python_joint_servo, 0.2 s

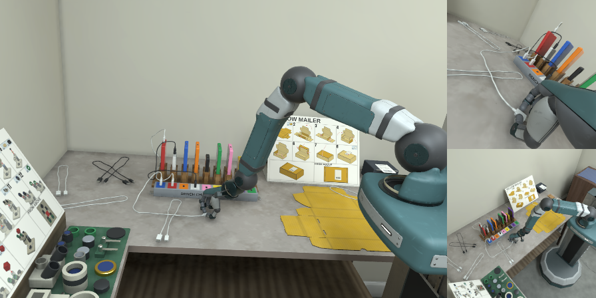R joints 44 71 93 -26 18, 505 -401 -3, 20 7 -98, 51 -86 5, 3, tips 18 33 106, 19 58 107, 6 44 65. Torso joints 767. Base. Camera 563 747 707, -8 -93 -37, -99 5 10
arm.servo_j([0.775, 1.244, 1.625, -0.450, 0.322])
arm.gripper.move(0.003)
arm.move_thumb(0.018, 0.033, 0.106)
arm.move_index(0.019, 0.058, 0.107)
arm.move_middle(0.006, 0.044, 0.065)
torso.move(0.767)
base.move(0.000, 0.000, 0.000)

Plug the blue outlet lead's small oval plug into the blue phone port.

arm.servo_j([0.775, 1.247, 1.623, -0.451, 0.321])
arm.gripper.move(0.009)
arm.move_thumb(0.018, 0.029, 0.107)
arm.move_index(0.019, 0.061, 0.107)
